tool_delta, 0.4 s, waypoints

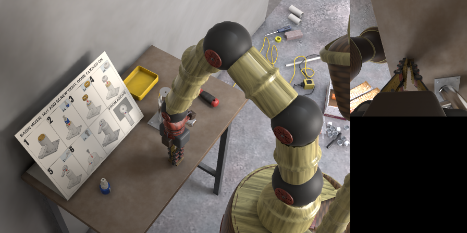R -4 1465 882, 0 100 0, -77 0 64, 7. Base. Camera 1493, 0 81 58, 100 0 0

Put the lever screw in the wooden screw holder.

R500499503500500500507 B500499500
